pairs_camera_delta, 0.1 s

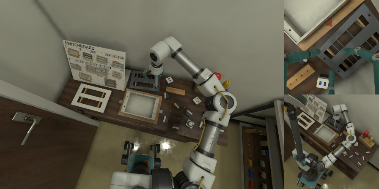R 79 -91 842, 0 36 93, -11 -93 36, 62, tips 0 -37 199, 33 19 200, -33 19 200. Base. Camera 862, 0 -36 -93

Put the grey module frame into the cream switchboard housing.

position x=-12 y=-12 z=+8 rotation rx=+0.5 ry=+1.0 rz=+2.8 grip=+1 thumb thumb_x=+0 thumb_y=+0 thumb_z=+0 index index_x=+0 index_y=+0 index_z=+0 middle middle_x=-1 middle_y=+0 middle_z=+0
